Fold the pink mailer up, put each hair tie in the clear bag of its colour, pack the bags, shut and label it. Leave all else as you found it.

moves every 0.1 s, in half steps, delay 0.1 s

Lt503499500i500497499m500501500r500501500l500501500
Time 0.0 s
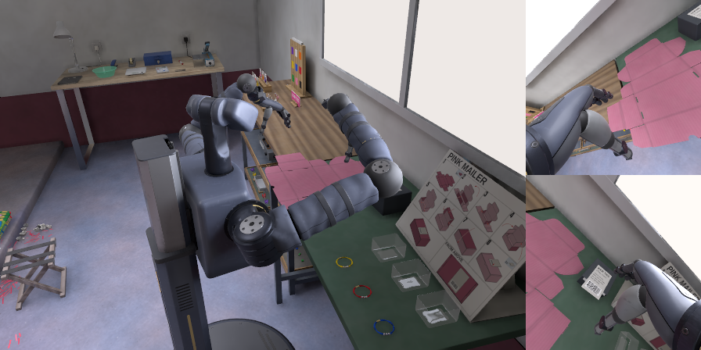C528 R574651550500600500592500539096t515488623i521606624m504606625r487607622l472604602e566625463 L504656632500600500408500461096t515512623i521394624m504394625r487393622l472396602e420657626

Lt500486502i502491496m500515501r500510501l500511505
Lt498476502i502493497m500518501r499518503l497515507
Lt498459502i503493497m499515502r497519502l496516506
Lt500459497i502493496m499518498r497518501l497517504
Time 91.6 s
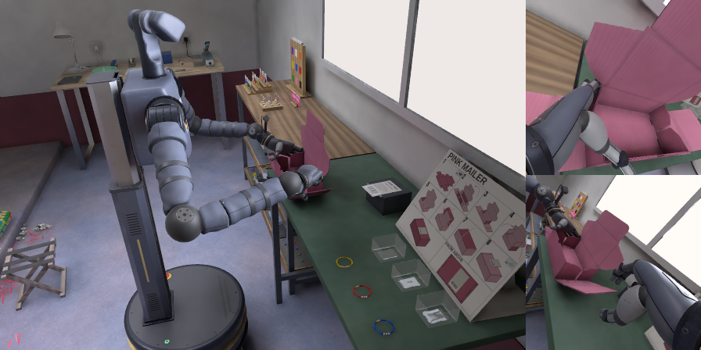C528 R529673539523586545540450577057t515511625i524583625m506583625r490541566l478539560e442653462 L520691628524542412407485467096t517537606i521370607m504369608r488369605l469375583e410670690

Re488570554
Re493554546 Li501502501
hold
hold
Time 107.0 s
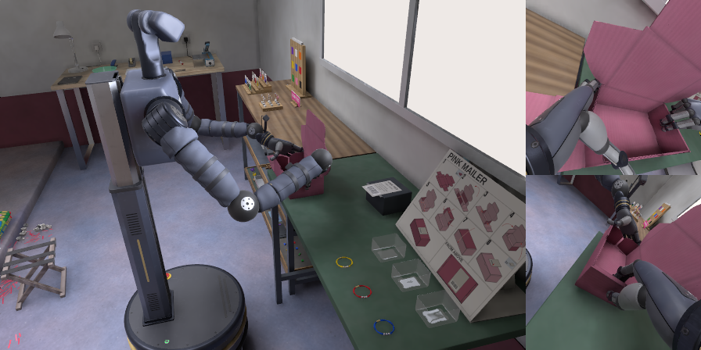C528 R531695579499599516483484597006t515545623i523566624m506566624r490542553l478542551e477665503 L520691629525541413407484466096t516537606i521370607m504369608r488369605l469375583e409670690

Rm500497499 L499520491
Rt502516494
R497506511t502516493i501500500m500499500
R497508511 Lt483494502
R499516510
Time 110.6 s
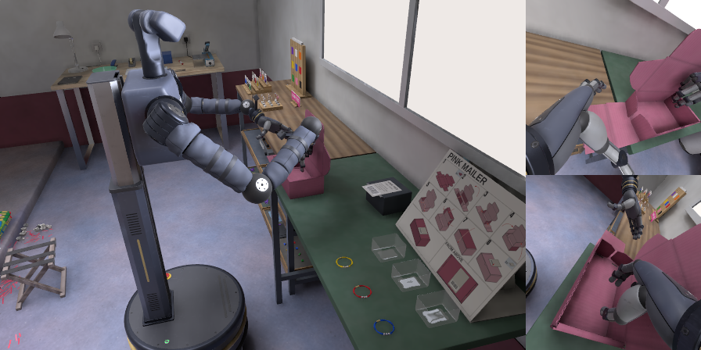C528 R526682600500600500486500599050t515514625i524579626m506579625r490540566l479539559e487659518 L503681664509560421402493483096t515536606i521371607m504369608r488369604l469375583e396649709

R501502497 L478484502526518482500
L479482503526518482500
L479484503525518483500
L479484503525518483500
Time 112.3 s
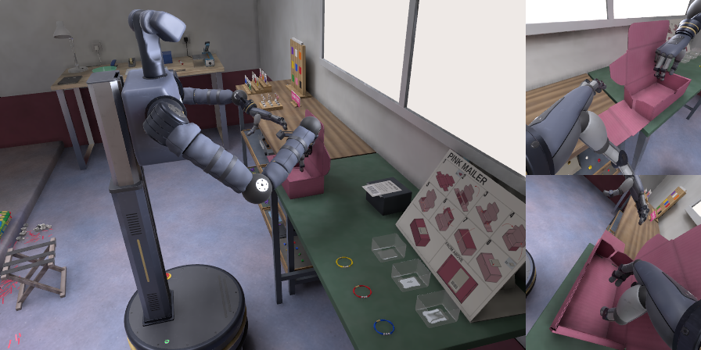C528 R526682599500600500486500599050t515514625i524579626m506579625r490540566l479539559e487659518 L495676666510580441402517508096t515536606i521371607m504369608r488369604l469375583e389640712

hold
Lt500499502i501501502m500501501
Lt500494507i501507508m501505505r499511506l500503504
Lt501487512i502513512m502513511r499552509l502524518
Lt500481513i502518513m502520514r501584482l506566516
Lt500482510i502518510m502516511r503574457l509581485
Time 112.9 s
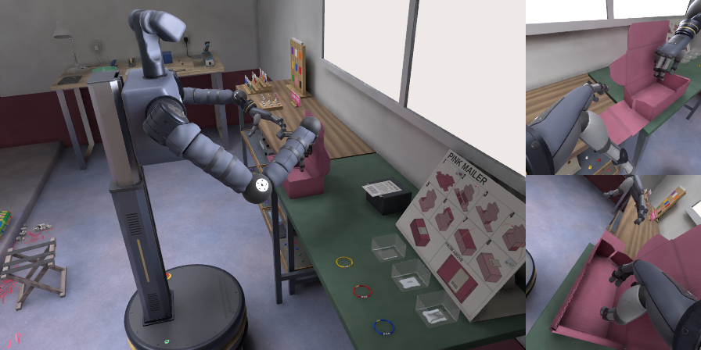C528 R526682599500600500486500599050t515514625i524579626m506579625r490540566l479539559e487659518 L495676666510580441402517508096t515524617i523382618m506381618r487421612l471402602e389640712

Lt500488506m501513507r503539457l508559461
Ll503522462
Li500502501r501501495l501502481
R500502500 Lt500497501i500504501m500503500r500500496l500500493
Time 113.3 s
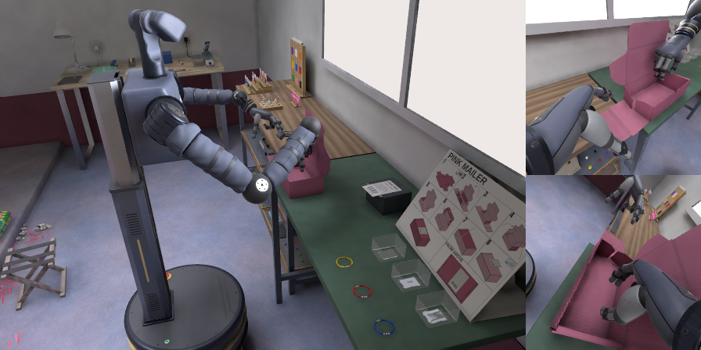C528 R526682599500600500486500599050t515514625i524579626m506579625r490540566l479539559e487659518 L495676666510580441402517508096t515512623i524394624m507394625r490460570l478461563e389640712

R500518500 L492516507506506494500t500495501i500507501m500506500r500500496
R500542500 L483538517512516486500i500506501
R500558500 L477550523516522481500t500496501m500505501
R498560501 L475552524517524478500m500502500
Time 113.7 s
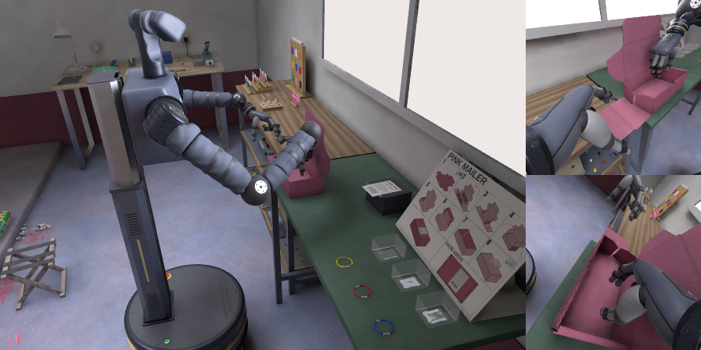C528 R526691599499600500486500599050t515514625i524579626m506579625r490540566l479539559e485662517 L492684670512584447406527521092t516507624i524400625m506400625r490460566l478461560e386644710

R498556501 L477552523516522476500
R500550500 L477550521513520476500
R500542500 L476550519512516474500
R500538500 L478548518510514471500
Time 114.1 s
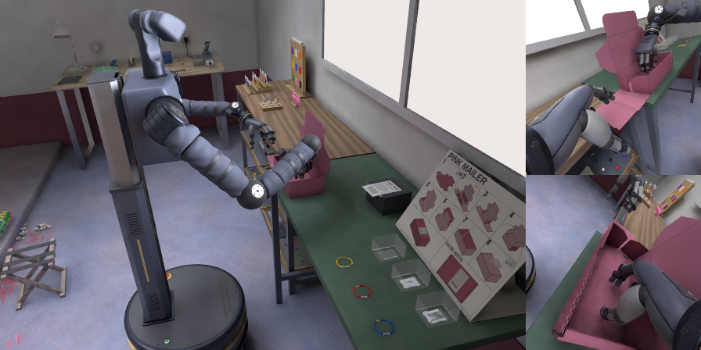C528 R526701599499600500486500599050t515514625i524579626m506579625r490540566l479539559e482665518 L488694675520586452415540535091t515506625i524400625m506400625r490460566l478461560e381654703

R500532500 L480548517507512468500
R499528498 L481546516504510467500
R498532497 L481548516504510467500
L483548515504510467500
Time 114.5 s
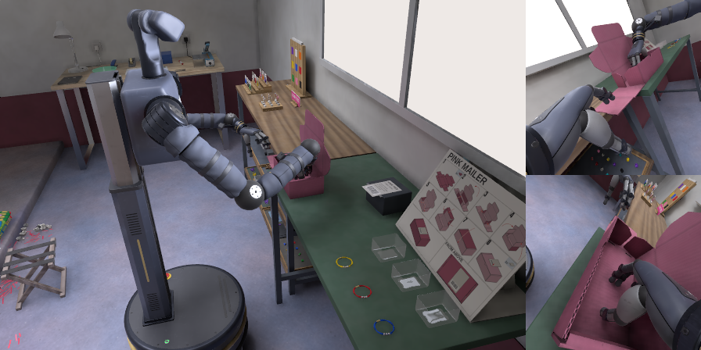C528 R526703600501600500486500599051t515513624i523578625m506579625r490540566l479539559e481665519 L483703678537580453431558543091t515506625i524400625m506400625r490460566l478461560e378666691

R500532496 L488550514503508466500e510538459
Rt500503500i500502500 L489552513501508467500
L498564508498506473500
Rt499504500 L511576498496502481500
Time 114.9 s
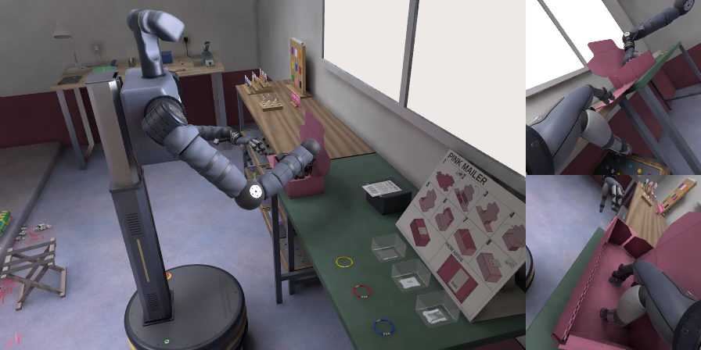C528 R526703600501600500486500599051t515512624i523578625m506579625r490540566l479539559e481665519 L481715681553569450449573546091t515506625i524400625m506400625r490460566l478461560e383674682

Rm500500501 L526564485496502489500
Rt499505501i501503501 L534540475
L539520472500500500500
Rt499506501m500501501 L541510471
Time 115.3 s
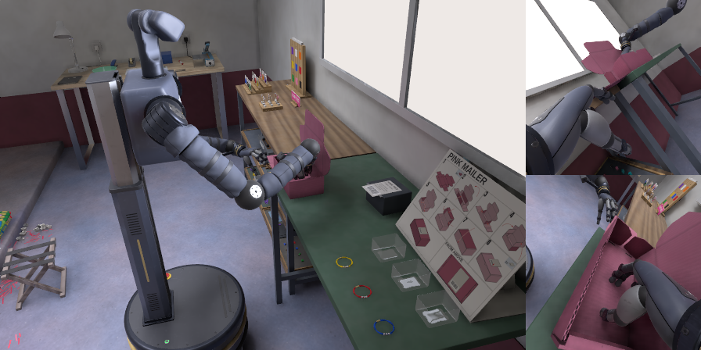C528 R526703600501600500486500599051t515513625i524578625m506579625r490540566l479539559e481665519 L487724676556564448454577545091t515506625i524400625m506400625r490460566l478461560e393679677

Rt499506500 L530506480
Ri501504501 L514504492
hold
L503502501
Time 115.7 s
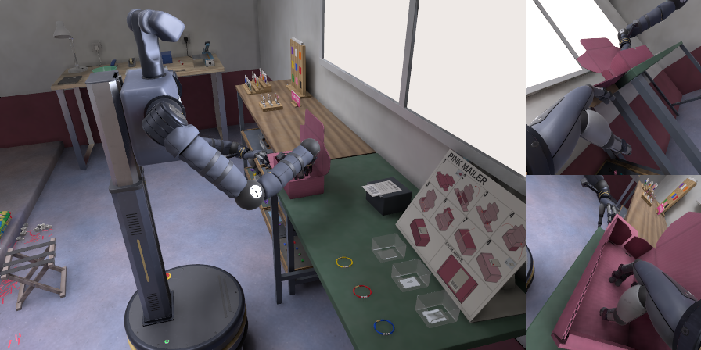C528 R526703600501600500486500599051t515513625i524579626m506580625r490540566l479539559e481665519 L491725673556564448454577545091t515506625i524400625m506400625r490460566l478461560e395680676

Rt499506499i500504500
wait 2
Rt498507500 L507504503
L507504503498500501500
hold
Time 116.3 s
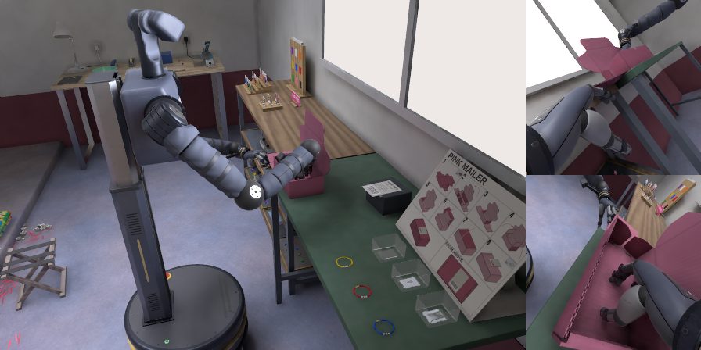C528 R526703600501600501486499599051t515513624i524579625m506580625r490540566l479539559e481665518 L491725673556564448454577545091t515506625i524400625m506400625r490460566l478461560e395680676

Ri501504500m501499500
Rt498507500
Rt498508500 L505496501t500496500i500506500m500506500
L505476501t500489500i500512500m500513500
Rm500499501 L504456500i500512500m500512500e473490514
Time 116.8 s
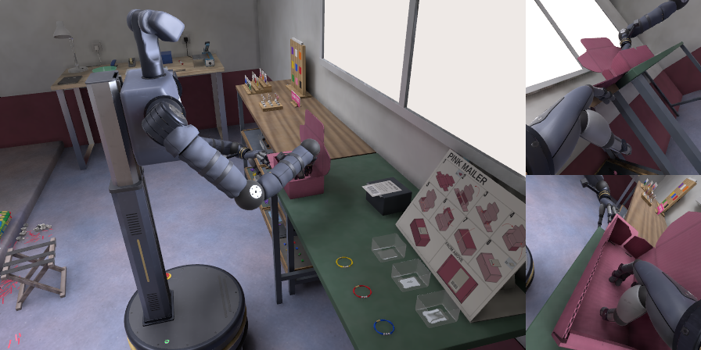C528 R526703600501600500487500599051t516514624i524579625m507580625r490540566l479539559e481665519 L491724673556564448454577544085t516504625i524404625m506404625r490460566l478461560e394679676

L506446499500502500500t499491499i500512500m500512500
Rm500498501 L511444496500504500500t499491499i500505500m500505500
L517442494500508500500t500496500i500504500m500504500
L524440493500512500500t500496500
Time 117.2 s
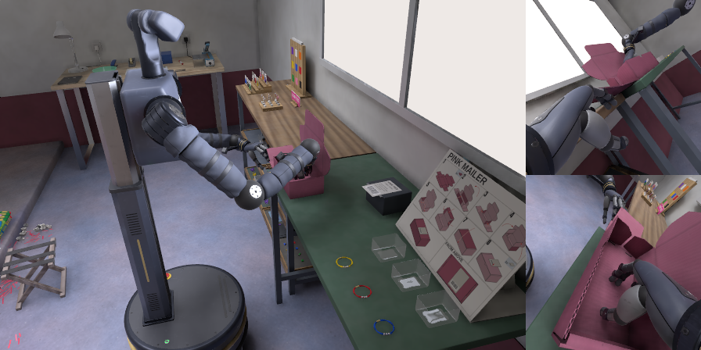C528 R526703600501600500487500599052t515513625i524581625m506580625r490540566l479539559e481665519 L492712672555564447455577546059t515491624i524417625m506417625r490460566l478461560e390677680

Ri500502501 L530440491501518502500t500494500i500505500m500504500r500500499l501500499
Rt498509500 L532440488502522503500t501486499i499508500m500507499r500500497l501500497
Rt497509499i499501500 L537442485502526503500t500499500i500499500m500499500r500500501l501500500
Rt497510499i499501500 L537450485502526503500i500497500m500496500r500500501l500500501e556476534
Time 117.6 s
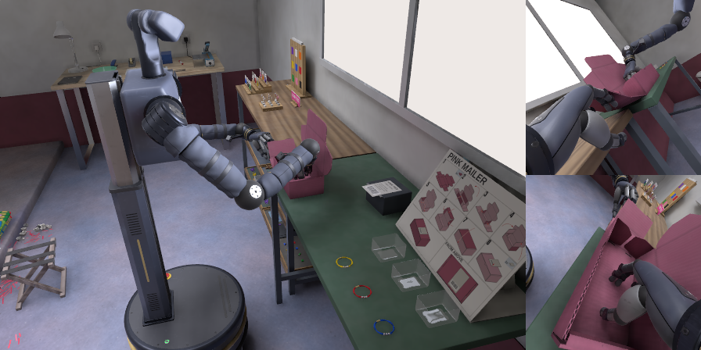C528 R526703600501600500487500599052t515513625i524581626m506579626r490540566l479539559e481665519 L497698669546566440461576553044t515482624i523423625m506424625r490460564l479461558e399673686

Rm500499500 L525472492502516503500m500493501e535482523
Lm500495501
Ri499500500
Rt498510499i500499500 Lt500501500m500497500
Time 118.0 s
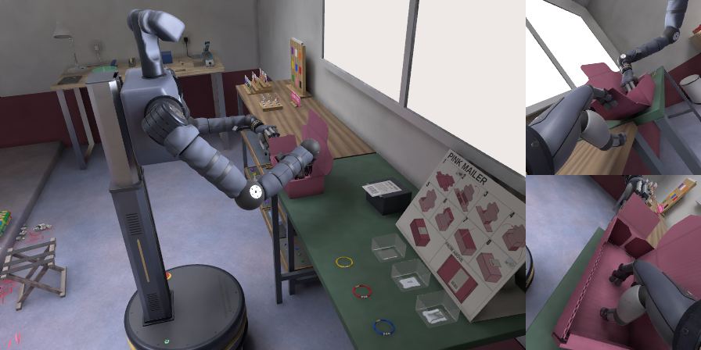C528 R526703600501600500487500599052t515513625i524581626m506580625r490540566l479539559e481665519 L501692667539567437465574557054t515487624i524418625m506418626r490460566l479461560e403671689

Rt498511499i500499500
Lm500499500
Ri500498500 L507502500
hold
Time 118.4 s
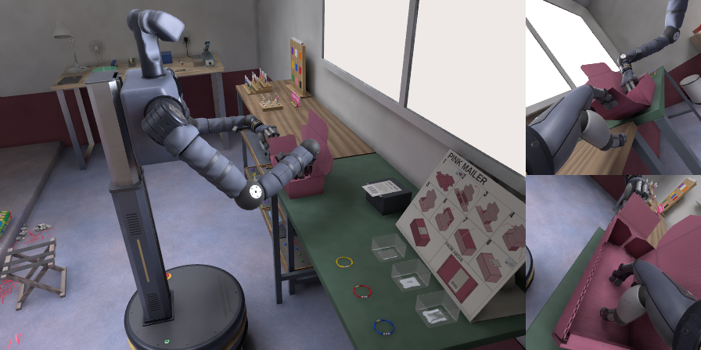C528 R526703600501600500487500599052t515513624i524581625m506579625r490540566l479539559e481665519 L501692667539567437465574557056t515488624i524418625m506416626r490460566l479461560e403671689

Lm500500499
Ri500497500
Rt498512498 L504504500
Lm499500500
Ri500496500 L515496491500508500500
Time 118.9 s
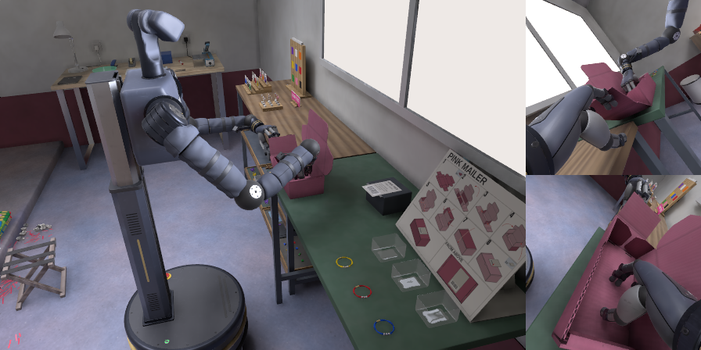C528 R526703600501600501487499599049t514516624i524581625m506579625r490540566l479539559e481665519 L501692667540567437465574557055t515488624i524418625m506417625r490460566l479461560e403671689

Rt499510499 L532482476497520499500m500500501
Rt500507500 L540474466496526498500
Rt500505501 L539476460497526499500
Rt501502501m500501501 L534484456498522501500
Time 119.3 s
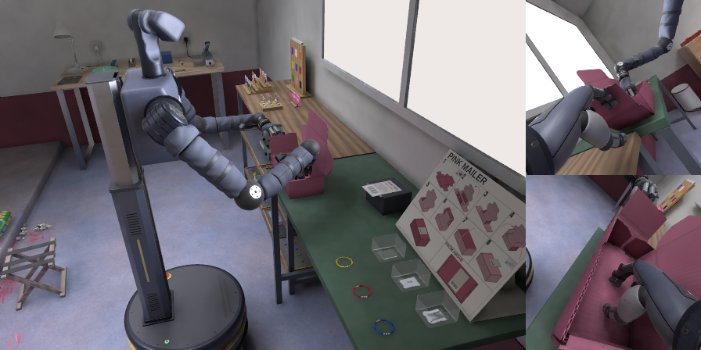C528 R526703600500600501486499599043t513521623i524580625m506578625r490540566l479539559e481665519 L507687660529565430476576560055t515488624i524418625m506418626r490460566l479461560e417670688

Rt501500501m500501501 L531488454498516501500
Rt501499501i500496500 L526492454500512500500
Rt502498501m500502501 L523496456503510501500
Rt502496501 L518500456504506502500
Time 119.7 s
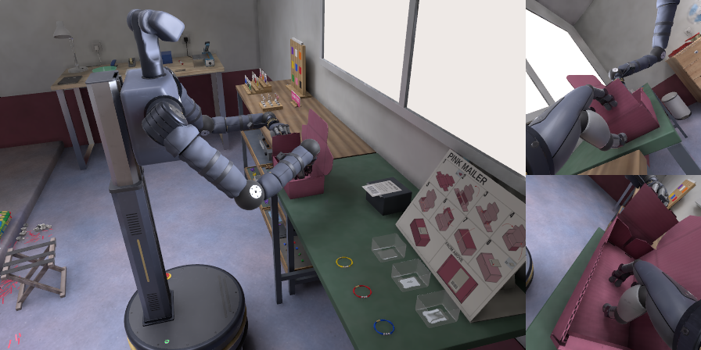C528 R526703600501600501486499599042t513521624i524579625m506578625r490540566l479539559e481665519 L511685650521565427483576563055t515488624i524419625m506418626r490460566l479461560e425669685

Rt502495501m500503501 L516502457504502502500
Rt502494501i499497500 L515508458505500501500m500501500
Rt503493501m500504500 L514512461507500503500
Rt503492501 L514516461509500504500
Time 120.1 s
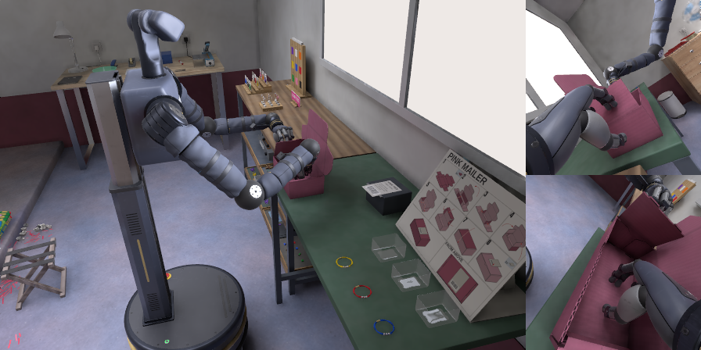C528 R526703601501600501486499599043t513520624i524578625m506578625r490540566l479539559e481665519 L513685641520568429482573566054t515488624i523420625m506419625r490460566l479461560e427671682

Rt503492502m500505501 L514516461515500505500i500498500e505498501
Rt504491502 L514514466520500507500m500497500
Rt504490502i499500501 L514512473528500509500
L514510480533500508500
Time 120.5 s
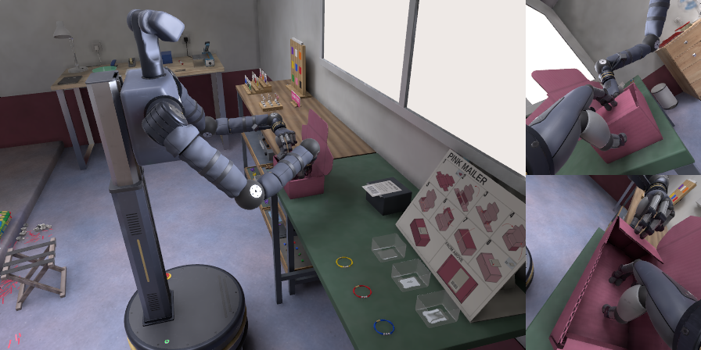C528 R526703601501600500486500599044t514519624i523577626m506581626r490540566l479539559e481665519 L515688634517579440480562576055t515488624i524418625m506418625r490460566l479461560e429669683

Rt505488501i500501500m500501500 L513510483534500510500
Rt505487500 L511510484535500512500m500500501
Rt505486500i500502499 L509510488535498512500
Rt505485500i500503500m499500500 L507508491526498508500
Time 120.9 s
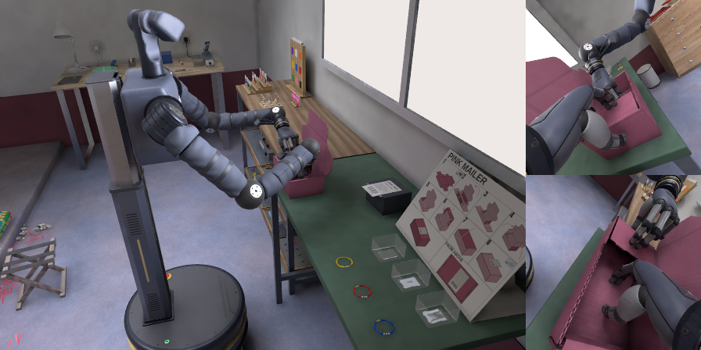C528 R526703601501600501486500599045t514518624i523577625m507581625r490540566l479539559e481665519 L517690632511592463476539589056t515489624i524418625m506417625r490460566l479461560e433665686

Rt506485501
Rt506484501i500503501m499500501 Lm500501500
Ri500504501m500499501
Rt506483501 Lt500499500
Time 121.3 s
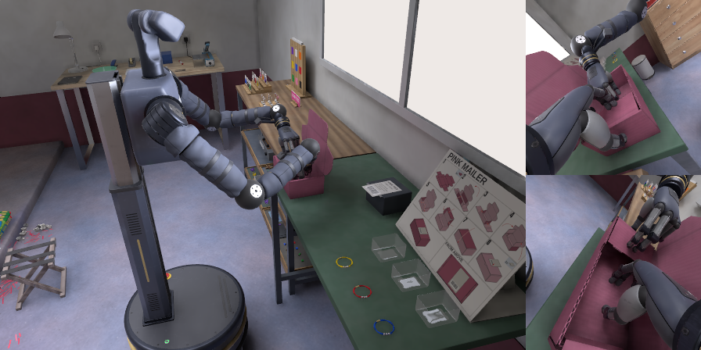C528 R526703601501600501486499599049t516515624i523577625m506581625r490540566l479539559e481665519 L517690632510594467475534591056t515489624i524418625m506417626r490460566l479461560e434664686

Ri501505500
L503504498m500502500
Rt500496500i500501500m500498500
Rt498515499i499493500m500493499r500500498l500500499
